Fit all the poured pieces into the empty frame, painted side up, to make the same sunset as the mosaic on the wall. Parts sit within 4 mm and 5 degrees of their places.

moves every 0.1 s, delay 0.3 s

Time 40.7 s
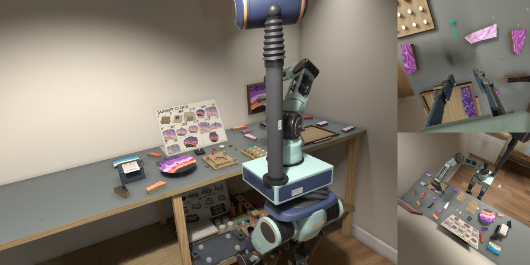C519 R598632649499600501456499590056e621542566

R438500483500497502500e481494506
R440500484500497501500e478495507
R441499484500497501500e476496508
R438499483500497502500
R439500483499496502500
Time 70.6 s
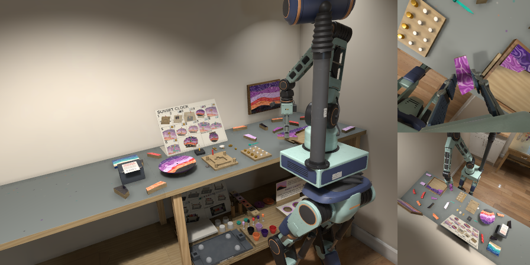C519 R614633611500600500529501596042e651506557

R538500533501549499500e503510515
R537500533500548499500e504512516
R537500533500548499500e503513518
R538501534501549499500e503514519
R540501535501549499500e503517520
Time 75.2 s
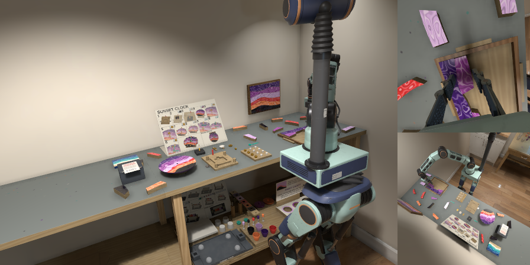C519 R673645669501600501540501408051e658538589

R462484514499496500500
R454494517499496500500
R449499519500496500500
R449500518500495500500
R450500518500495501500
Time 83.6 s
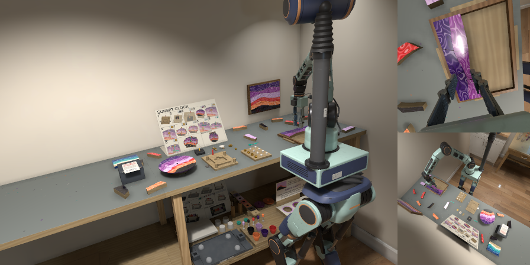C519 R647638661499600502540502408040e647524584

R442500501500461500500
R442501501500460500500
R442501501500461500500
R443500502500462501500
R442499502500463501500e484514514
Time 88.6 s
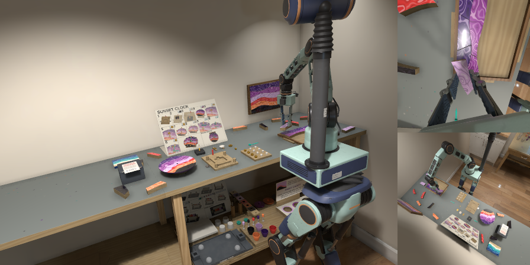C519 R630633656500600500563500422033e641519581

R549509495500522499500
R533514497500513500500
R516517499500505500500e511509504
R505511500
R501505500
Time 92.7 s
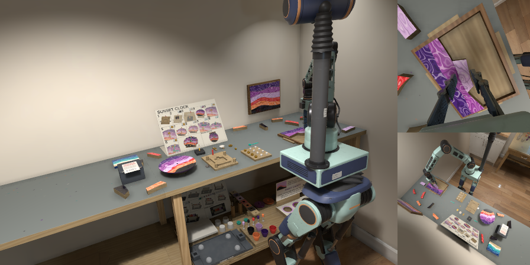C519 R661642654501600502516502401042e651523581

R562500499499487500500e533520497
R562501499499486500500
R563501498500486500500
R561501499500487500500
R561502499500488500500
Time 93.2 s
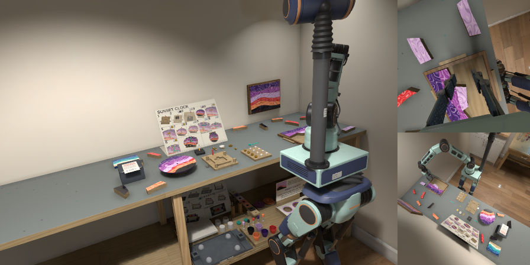C519 R689636655500600500535500406046e663528579

R557504499500490499500
R543508499500494499500
R525511499500497499500
R511508500
R504503501
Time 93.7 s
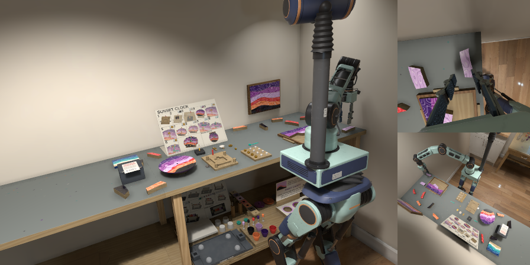C519 R721638655500600500554500416046e678545580

hold
hold
hold
R500500500
hold
hold
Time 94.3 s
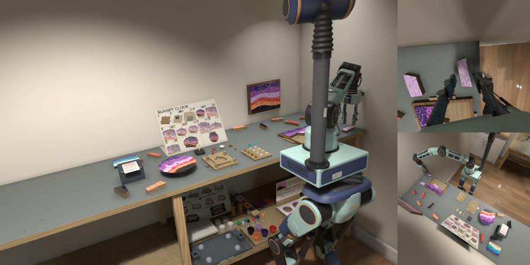C519 R726641655500600500556500417046e680552582

R501506500
R501512500500501500500
R501515500
R500513500
R500509500
R500505500
R500502500
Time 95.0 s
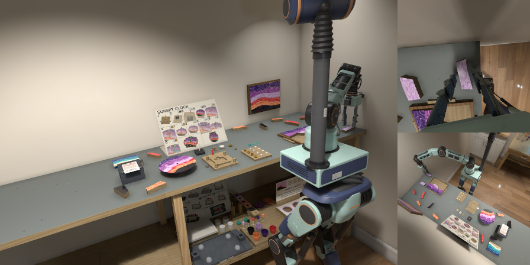C519 R726645655500600500555500416046e681554582

hold
R500500500500500501460
R500500500500500501460
R500500500500500500460
R500500500500500500466
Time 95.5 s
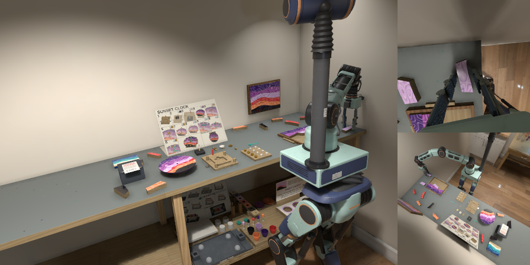C519 R726647655500600500555500416046e681555583

hold
hold
hold
hold
R500494500
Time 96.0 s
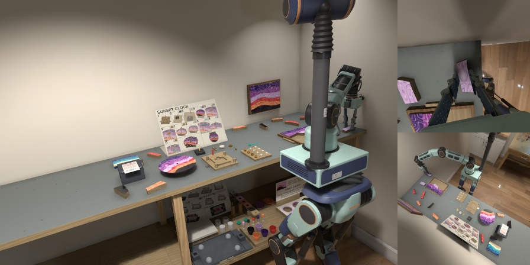C519 R726647655500600500555500416029e681556583

R498486500
R491473499
R481464498500499500500e492467489
R463470496500498500500e487458486
R447484494500497500500
R439495493499497500500
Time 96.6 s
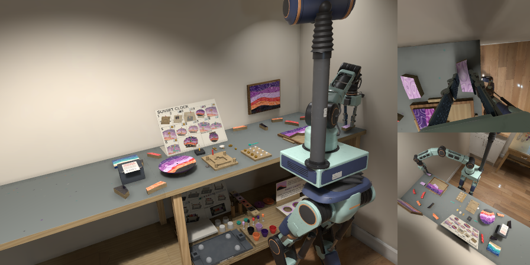C519 R725641655500600500555500416029e680551582

R438498493499497500500
R438500493499497501500
R438500493500497501500e478476493
R438500493500497501500
R439499493499497501500
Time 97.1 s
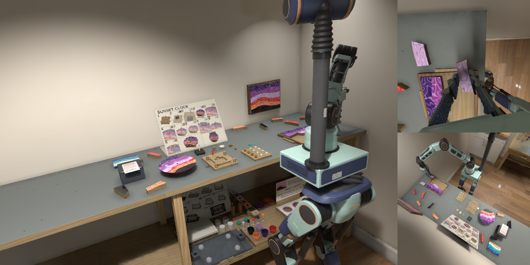C519 R701633651501600500559500419029e669528575

R438499493499497501500
R438501493500497501500
R440504494500498501500e479490500
R445507494499498501500e482495503
R463513496e488500506
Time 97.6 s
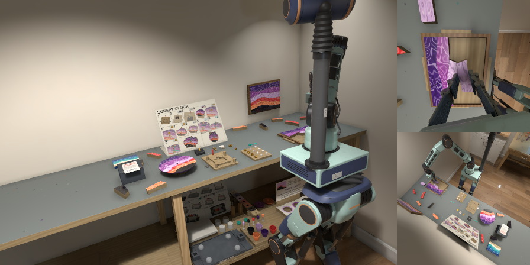C519 R664633646501600500563500423029e655517572

R481517498e495504508
R493513499e500504506
R498506500e501502502
R499501500e500501500
Re500500499
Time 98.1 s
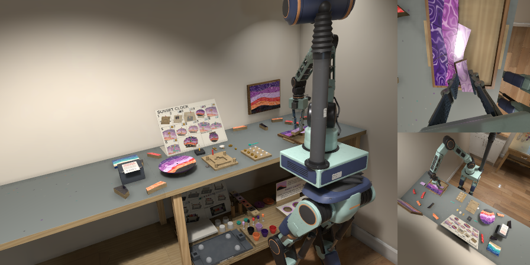C519 R640638643500600499566500424029e646515574

hold
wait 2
R500501500
R500503501501500499500
R500504501
R500505501
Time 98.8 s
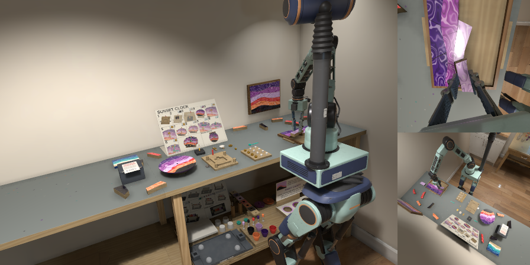C519 R640640643500600500566500424029e646515574

R500506500
R500506500
R500505499
R500505500
R500505500
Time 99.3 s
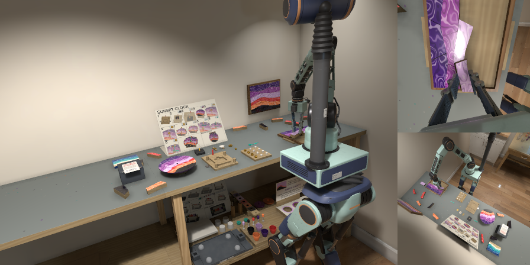C519 R640642643500600501566500424029e646516575

R499504502
R498502504
R497500504
R498501503
hold
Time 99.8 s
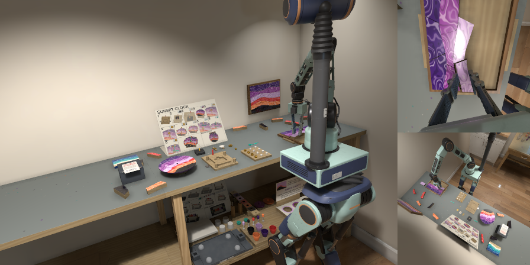C519 R639645644500600501565500424029e646517577

hold
hold
R500500499500500500510
R500500500500500500509
R500500500
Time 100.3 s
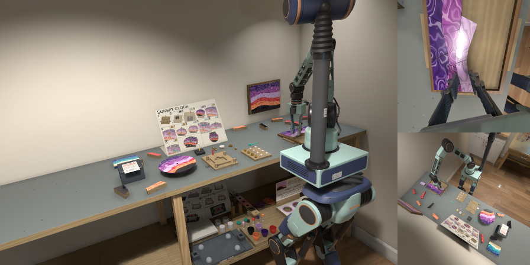C519 R639645645500600501565500424029e646518578

hold
hold
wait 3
R500494500
R498488500500499500500
R485481500501497500500
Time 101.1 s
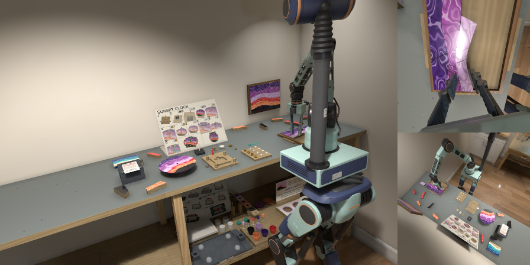C519 R639645645500600501565500424038e646518578

R469478500502494501476
R453485500503491501500e486490493
R443494500504488501500
R439499500504486501500
R440499499505485501500
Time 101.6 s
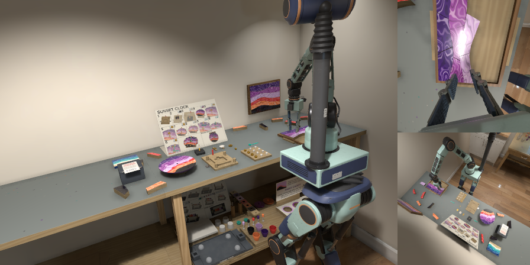C519 R632638645500600502569502428037e643514574

R439499499505484501500
R440500499506483501500
R440500500506482501500e482501504
R439499500507482501500e481502505
R440499500507482500500e477503505
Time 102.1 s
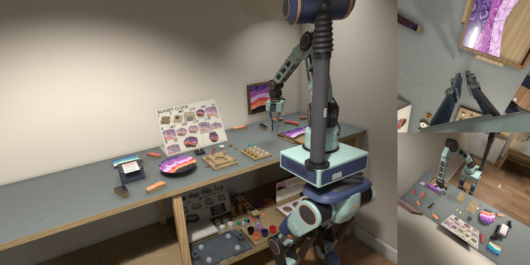C519 R603636643497600509584508446014e631511574

R440500500507482499500
R440500500507482499500
R439499500508482499500
R440499500508482499500
R440499500508483498500
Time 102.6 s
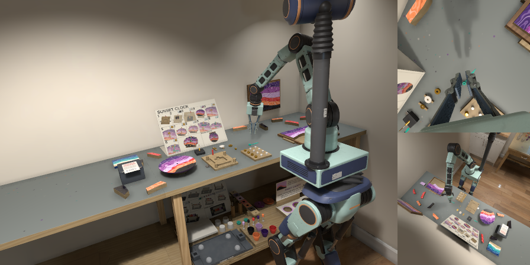C519 R567636642492598520597512481014e618513576

R439499501508484498500e468512505
R439500500507485498500e468515506
R440500500507485497500e467517504
R440500499507486497500e466518502
R441499499506488498500e466520502
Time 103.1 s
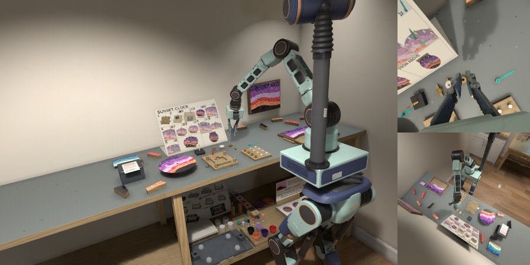C519 R534636641487594530598509515014e601518578

R444499500506491499500e467521501
R455499501504494499500
R469500500
R484500500
R495500500
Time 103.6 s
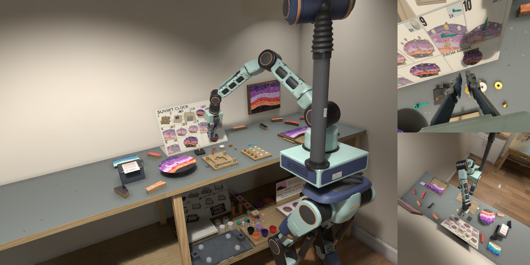C519 R502635640484591538592501538014e582529580

hold
hold
hold
B500503500
B500507500
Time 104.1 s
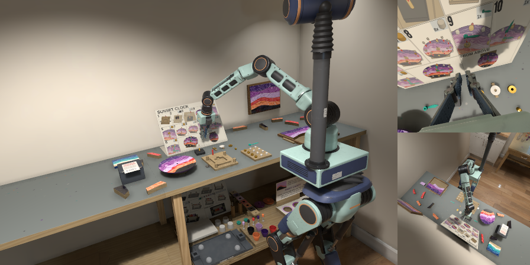C519 R493635640483591538592500540014e577533580

B500512500
B500516500
B500521500
B500525500
B500528500
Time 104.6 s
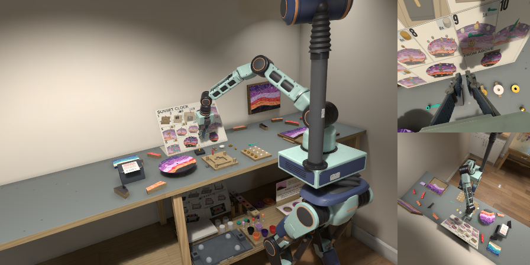C519 R490635638483591538592500540014e575533579

B500531500
B500534500
B499536500
B499536500
B500537500
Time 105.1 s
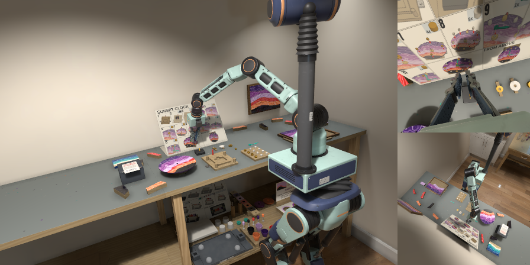C519 R476635632483591538592500540014e562533573

B500537501
B500536501
B500535500
B500534500
B500531500
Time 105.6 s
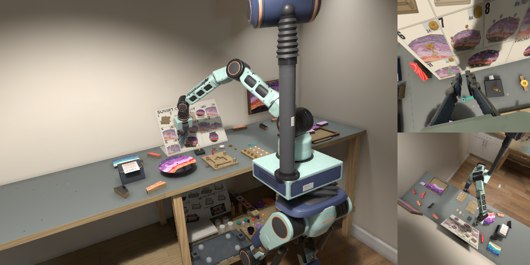C519 R458635624483591538592500540014e544533565

B500527500
B500524500
B500521500
B500516500
B500511500
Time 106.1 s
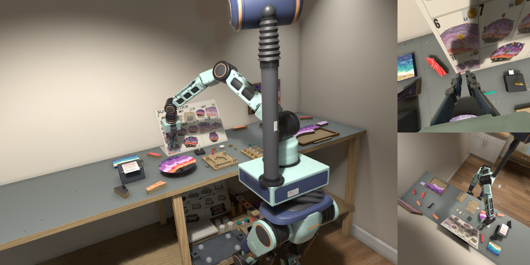C519 R442635617483591538592500540014e528533558

B500507500
hold
hold
hold
hold
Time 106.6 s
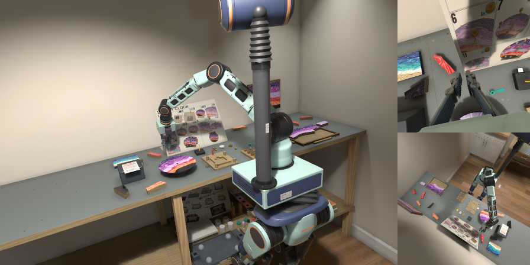C519 R436635614483591538592500540014e520533554

hold
R493501503
R484503508
R473506512
R466507516
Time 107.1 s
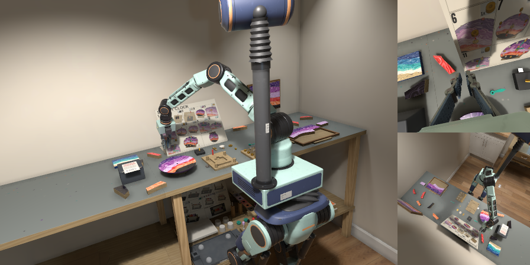C519 R436635614483591538592500540014e520533554

R463509518
R465511517
R475511512
R486510507
R494506504
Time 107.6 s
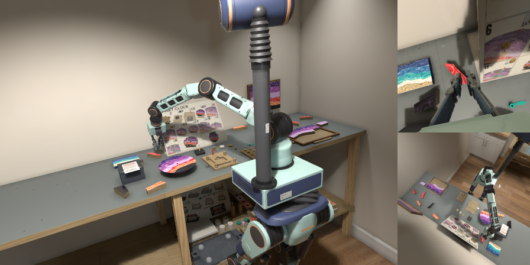C519 R420639621484591537592500540014e509550556

R497503503
hold
R499501500501500500500
hold
hold
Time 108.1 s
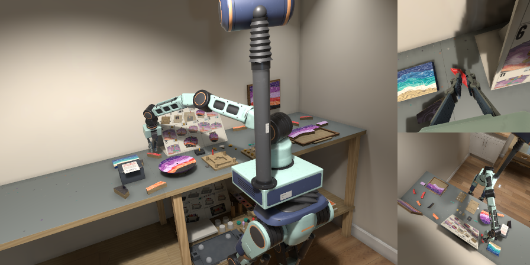C519 R414643624483591538592500540014e501563555

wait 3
R500501500
R499503501
R499505501
R499506500
R499505500
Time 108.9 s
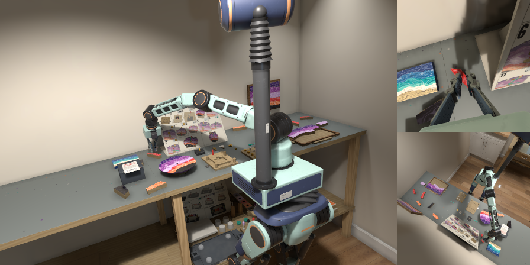C519 R414643624483591539592500540014e501563554

R500505500
R500506500
R500500500
hold
hold
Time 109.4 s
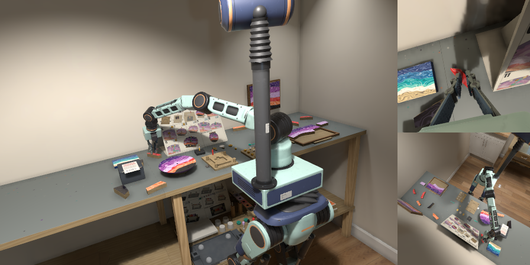C519 R413645624483591539592500540014e500565554

hold
hold
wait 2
R501501500
R503501497
R506501494
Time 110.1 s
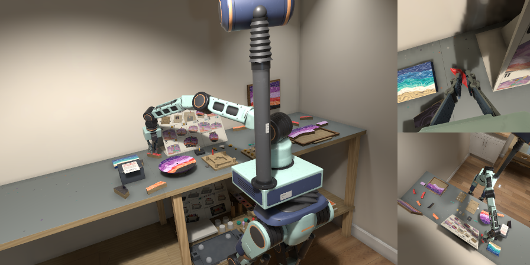C519 R413645624483591539592500540014e500565554

R510501489
R514501484
R518501480
R521501478
R522502476
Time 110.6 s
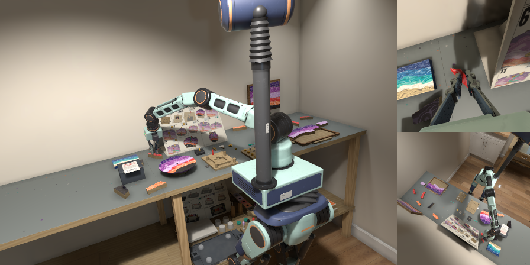C519 R416645621483590539592500540014e503559555

R521502475
R519502478
R516502482
R511502487
R507502492
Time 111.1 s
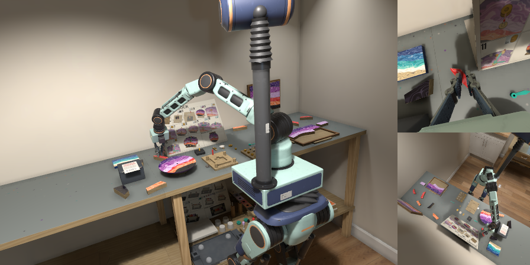C519 R427646610482590540592500540014e510541552

R503502496
R501502499499500499500
hold
hold
hold
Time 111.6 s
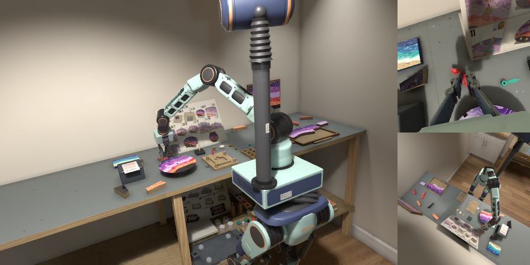C519 R432646604483590539592500540014e513534549

R500497500e503500503
R500491500499499499500
R499485501497494496500
R499485500493487492525
R499488500487479487500
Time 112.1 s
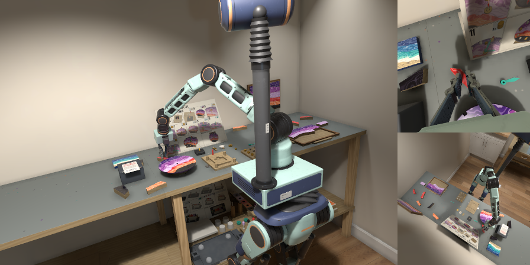C519 R433645604483591538592500540014e514534550

R499491500483472485500
R498494500482471487500
R499497499483474490500
R499504498488482493500
R499510499495491497500
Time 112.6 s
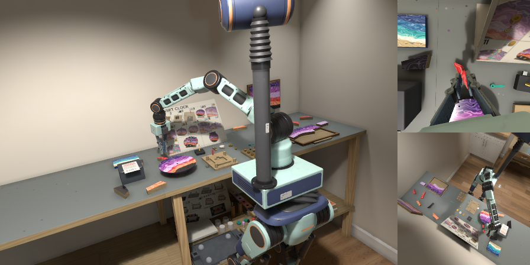C519 R432638604493599515571494570015e516543558

R499509500499497499500
R500504501
R500503500
hold
hold
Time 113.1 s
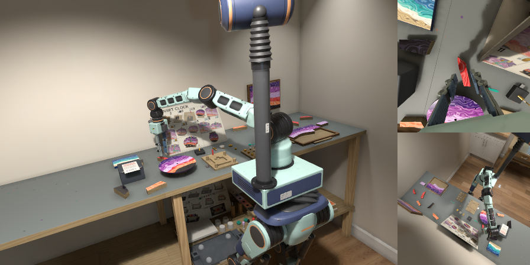C519 R432640603500600500553500585039e508560560

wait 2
R501505499
R501510497
R501513498
R501513500
R501510500
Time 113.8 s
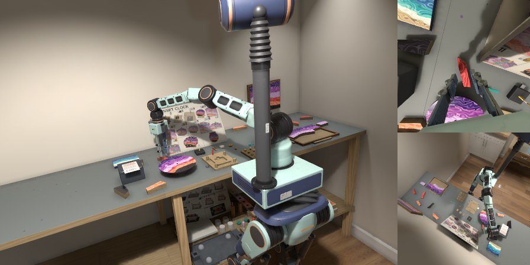C519 R432641603500600500553500585039e508560560

R500505500
R500501500500500501500
hold
hold
hold
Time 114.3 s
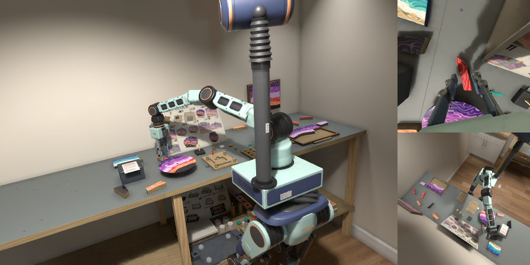C519 R433647603501600500553500585039e508561561

R499500500500500500461
hold
hold
hold
hold
hold
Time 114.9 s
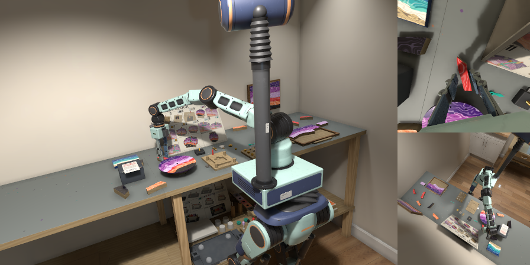C519 R433647603500600500553500585032e509561561

hold
hold
R500494500
R501486500
R504470501500503500500
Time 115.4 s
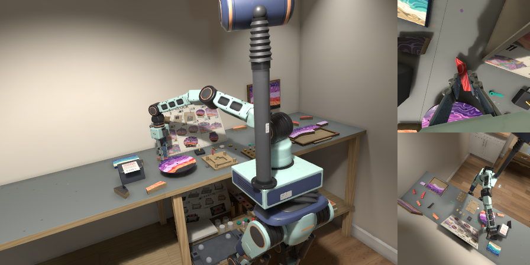C519 R433647603500600500553500585022e509561561

R510459501499506500500
R526460503499508500500e526468505
R544469506500510499500e542460509
R555484508500511499500
R559494507499512500500
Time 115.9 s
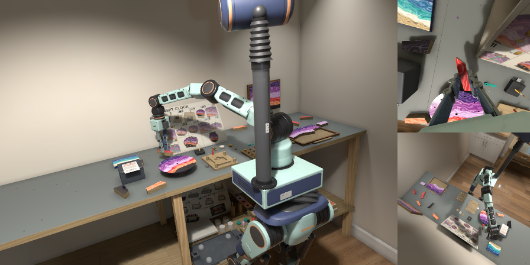C519 R436633603499600500558500581022e511554560

R561500507499514500500
R562500508499514499500
R561500508499514499500e541478496
R561500508499515500500e540480494
R561499508499516500500e537481491
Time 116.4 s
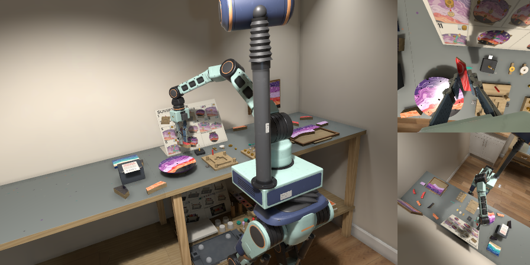C519 R466627608499600501575500566022e536533564

R561500507500516499500e533483490
R560500507500516499500
R561500508499517499500
R561500508499518499500
R560500508500518499500
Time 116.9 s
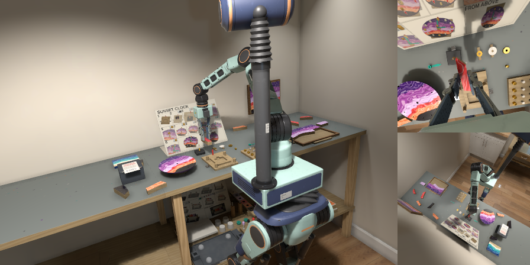C519 R499627613500600500591500542022e557522560

R560499508500517500500e526492489
R560500508500517500500e526495491
R562501508500517499500e523496491
R559500508500517499500
R560499508500517499500
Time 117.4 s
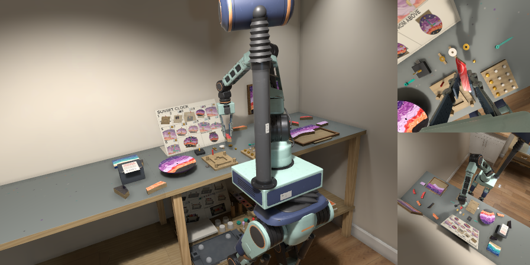C519 R532627619499600500600501509022e572515554

R560500508500517500500
R560500508500517500500
R561500508500517499500e522506498
R560500508500516499500e522508500
R560501508500516499500
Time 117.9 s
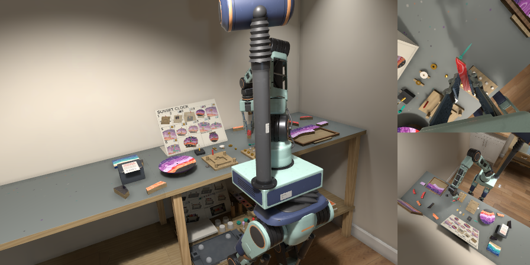C519 R565627624499600500597501477022e584514550

R561500509500515500500
R561500508500515500500
R561500508500514499500
R560501508501513499500
R560501508501512499500e523520506
